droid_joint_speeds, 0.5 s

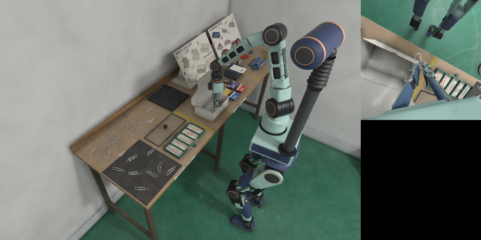R joints 40 20 34 122 -8 48 -38, 391 -37 136, -10 10 -99, -60 79 14, 11. Torso joints 382. Base. Camera -38 1096 1186, 37 -61 -70, -86 -51 -2

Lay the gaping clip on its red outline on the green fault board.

[-0.57, 0.37, -0.12, -0.21, -0.06, -0.24, 0.77, 1.00, 0.000, 0.000, 0.000, 0.000]
